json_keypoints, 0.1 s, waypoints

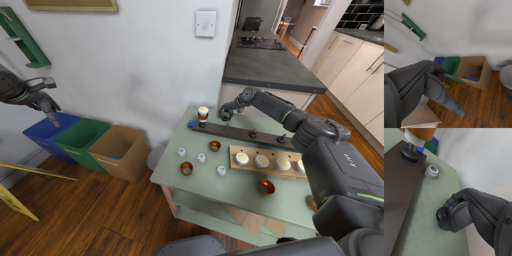R 670 -288 12, 0 0 -100, 77 64 0, 30, tips 13 18 104, 20 60 105, 5 60 105, -8 33 53, -17 33 48. L 527 380 222, 0 0 -100, -88 -48 0, 81, tips 13 10 103, 18 -89 104, 3 -90 105, -11 -90 102, -24 -88 86. Base. Head -9 44. Camera 134 -12 491, 70 -11 -70, -15 -99 0
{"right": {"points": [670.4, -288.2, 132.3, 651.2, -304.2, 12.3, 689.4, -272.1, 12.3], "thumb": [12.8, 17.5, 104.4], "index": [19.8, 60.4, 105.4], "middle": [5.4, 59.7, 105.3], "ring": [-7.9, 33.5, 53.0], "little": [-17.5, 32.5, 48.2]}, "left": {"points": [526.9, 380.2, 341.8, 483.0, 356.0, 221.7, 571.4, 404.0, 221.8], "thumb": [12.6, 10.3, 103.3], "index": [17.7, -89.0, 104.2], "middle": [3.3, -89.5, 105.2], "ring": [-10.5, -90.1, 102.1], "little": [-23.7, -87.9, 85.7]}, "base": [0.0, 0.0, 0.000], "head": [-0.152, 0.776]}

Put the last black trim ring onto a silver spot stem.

{"right": {"points": [668.3, -288.2, 150.7, 655.3, -299.1, 30.6, 682.0, -276.2, 30.8], "thumb": [13.8, 29.1, 102.4], "index": [18.8, 53.3, 104.4], "middle": [5.3, 52.7, 103.2], "ring": [-7.9, 33.5, 51.0], "little": [-16.5, 32.5, 46.2]}, "left": {"points": [527.2, 380.1, 342.0, 483.3, 355.9, 221.9, 571.7, 404.0, 222.0]}, "base": [0.1, 0.0, 0.001], "head": [-0.154, 0.776]}
